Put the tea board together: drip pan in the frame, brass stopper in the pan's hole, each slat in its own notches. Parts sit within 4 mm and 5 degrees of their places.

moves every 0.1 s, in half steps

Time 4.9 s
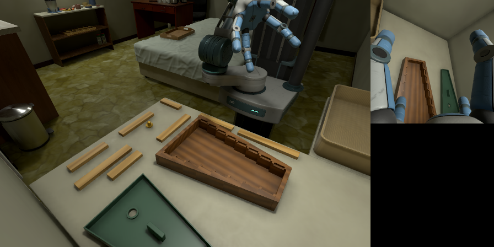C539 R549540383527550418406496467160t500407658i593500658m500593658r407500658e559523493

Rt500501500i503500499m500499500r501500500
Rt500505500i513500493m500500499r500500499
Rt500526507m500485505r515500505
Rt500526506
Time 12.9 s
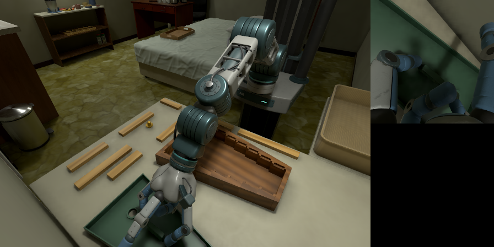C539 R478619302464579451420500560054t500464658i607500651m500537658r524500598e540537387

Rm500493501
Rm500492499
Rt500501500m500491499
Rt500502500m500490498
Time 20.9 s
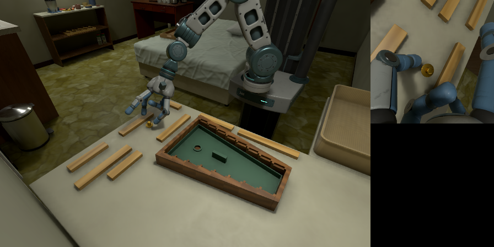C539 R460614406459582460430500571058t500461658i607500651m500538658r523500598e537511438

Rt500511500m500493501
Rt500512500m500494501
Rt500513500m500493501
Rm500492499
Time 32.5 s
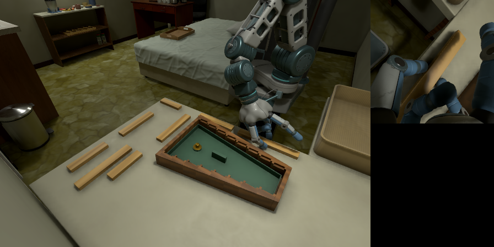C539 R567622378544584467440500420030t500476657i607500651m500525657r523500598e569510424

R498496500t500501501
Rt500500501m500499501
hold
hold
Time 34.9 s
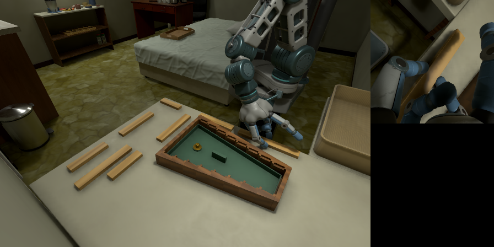C539 R567621378544584467440500420023t500479657i607500651m500521658r523500598e569510424

R492466500500508502500
R483454502498520502500
R469454501498530502500
R457460501498536502500
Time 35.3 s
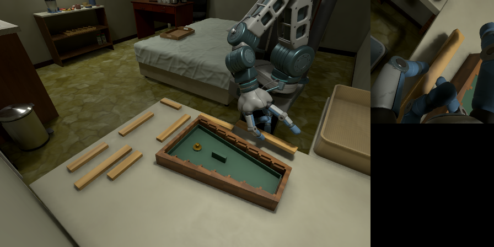C539 R562612378536584459427498432023t500479657i607500651m500521659r523500598e576506429

R451470501497538503500
R444478502495538503500
R440484501497536503500
R438488500497536503500
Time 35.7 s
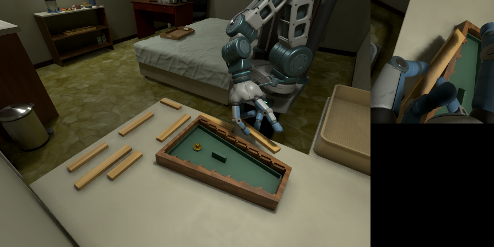C539 R549607378521584450411495455023t500479657i607500651m500521659r523500598e579504432

R438488500497538505500
R440488501499538506500
R443490499499538504500
R441490499499536504500
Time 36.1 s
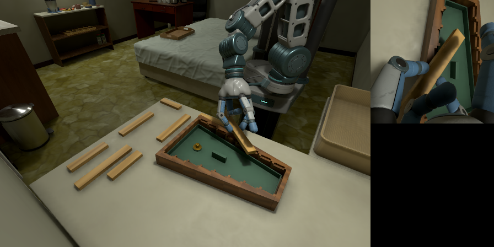C539 R536605378503584445402492482023t500479657i607500651m500521659r523500598e581504433

R440490501499536506500
R441488499499538506500
R441488499499538506500
R441490499501538504500
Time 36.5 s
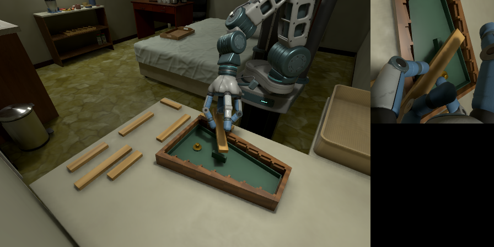C539 R522603378485583447401488509023t500479657i607500651m500521659r523500598e582504432

R441490499501536504500
R441488499501536506500
R441490499501538506500
R441496499501538504500
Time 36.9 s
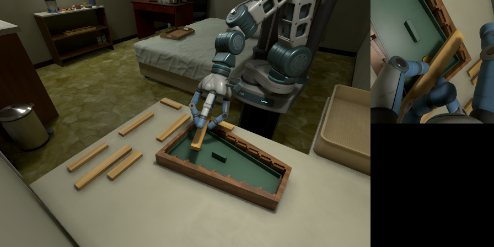C539 R509601378468583454408485536023t500479657i607500651m500521659r523500598e581504431

R441502497501538504500
R449514499503534505500
R463524500503530505500
R480528500501520504500
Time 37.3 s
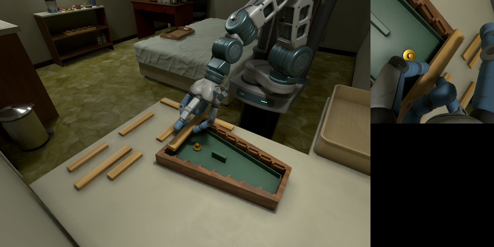C539 R498605378456582464420482557023t500479657i607500651m500521659r523500598e577505427

R492526498502512502500
R498516500
R500504500500502500500
hold
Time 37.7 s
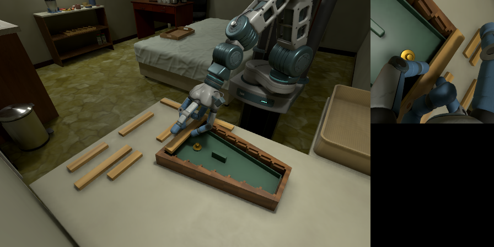C539 R498607378454582466422481560023t500479657i607500651m500521659r523500598e575506425

hold
R502504500503502503500
R502508500505504503500
R502510498
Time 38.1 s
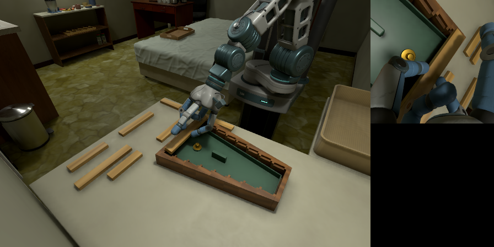C539 R498608378453582469423479561023t500479657i607500651m500521659r523500598e576506425

R500510498
R498506498
R497502495
R497502495498500502500e502508498
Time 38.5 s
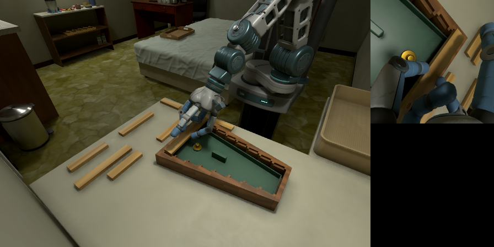C539 R497610377453582469423479561023t500479657i607500651m500521659r523500598e575507424

R500506498497500503500
R506504501
R504504501
R500502500
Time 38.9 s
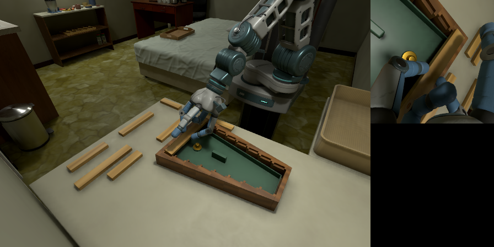C539 R498611377451581468424478561023t500479657i607500651m500521659r523500598e575508424

R500504500
hold
hold
hold
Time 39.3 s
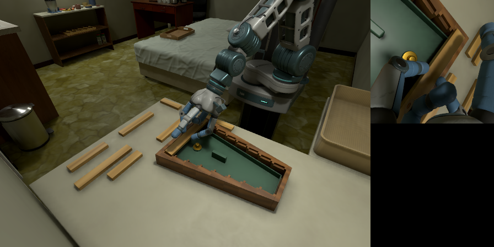C539 R498611377451581468424478561023t500479657i607500651m500521659r523500598e575508424

Rt500496500m500504500
Rt500494500m500506500
Rt500493500m500506500
Rt500497500m500504500
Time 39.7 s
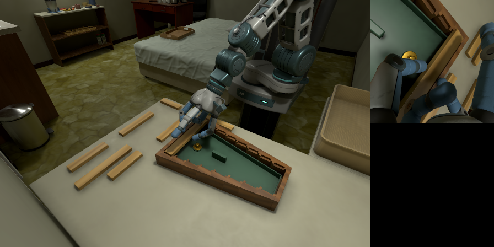C539 R498611377451581468424478561034t500473657i607500651m500526659r523500598e575508424

Rt500501500m500499499
Rt500503501
Rm500497499
hold
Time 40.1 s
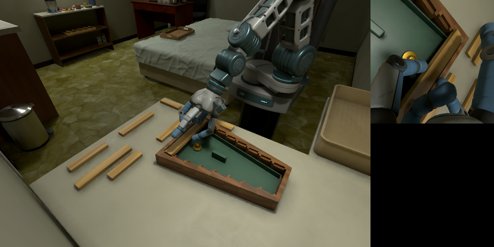C539 R498611377451581468424478561031t500475657i607500651m500525658r523500598e575508424

hold
hold
R494480499498500500500
R480460496497500497500
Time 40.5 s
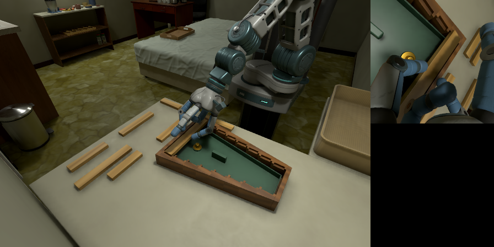C539 R497608377452581467424479561030t500476657i607500651m500524658r523500598e575508424

R450458487495500497500
R420472474495498495500
R400492469493498494500
R394504468491498494500
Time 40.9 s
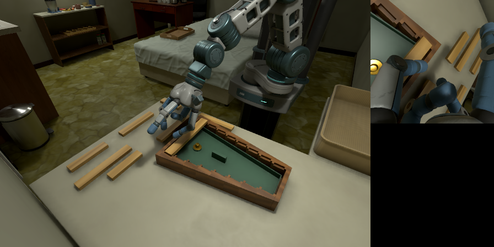C539 R480604371455582463422485561030t500476657i607500651m500524658r523500598e565509422

R394510468491498494500
R394512468491498496500
R394512468491498496500
R394512468491498496500
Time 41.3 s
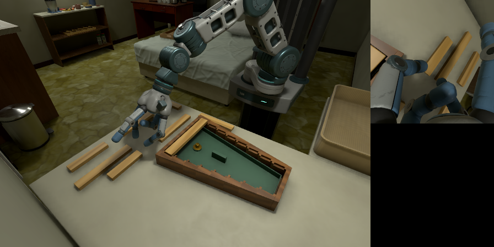C539 R457606364459581458421492561030t500476657i607500651m500524658r523500598e543517419

R395514466491498496500
R397518467491498496500
R409526469491498496500
R426536475493498496500
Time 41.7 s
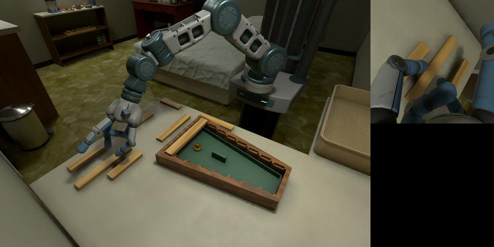C539 R437611358463581454420498560030t500476657i607500651m500524658r523500598e522529417

R453538481494498499500
R476534486496500499500
R494520492
hold
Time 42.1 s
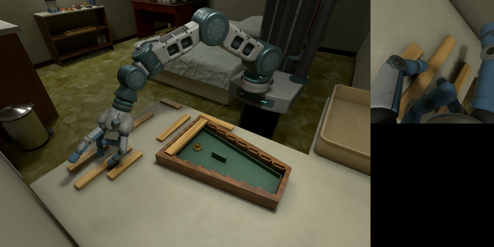C539 R432617355464580452420500560030t500476657i607500651m500524658r523500598e514536416

hold
R500500500
R498502498
R495510493
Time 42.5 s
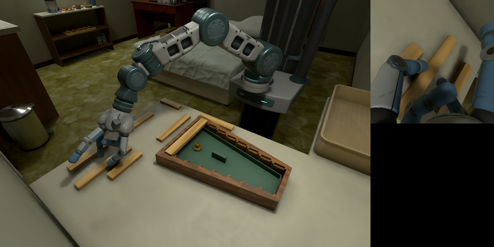C539 R432617355464580452420500560030t500476657i607500651m500524658r523500598e514537416

R494520490
R495524493
R498520498498500502500e497516497
R500510500e502512498
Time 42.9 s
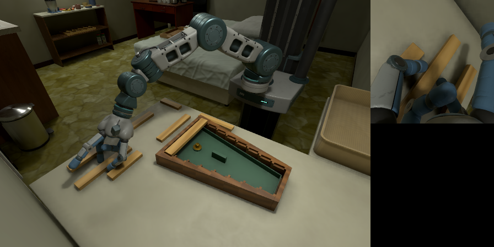C539 R431621354464579451420500560030t500476657i607500651m500524658r523500598e512540415

R500504500
hold
hold
Rt500502500m500494500
